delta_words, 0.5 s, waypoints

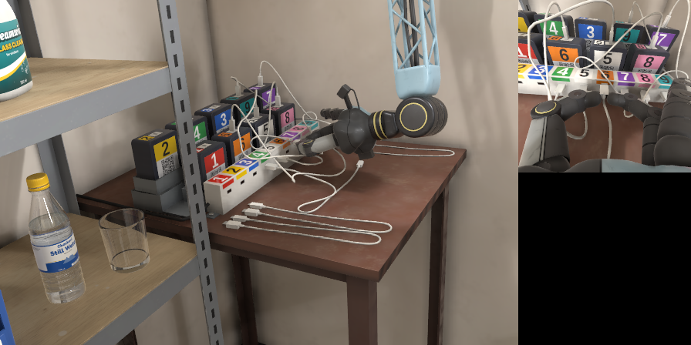R 68 412 1185, -80 30 52, 53 -4 85, 8, tips 0 -17 158, 30 117 164, 0 14 160, -30 126 156. Base. Camera 484, -3 37 93, 100 9 0

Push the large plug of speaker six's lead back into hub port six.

R down 18 tipleft 1 close 8t500514491i500505495m500477486r500500500
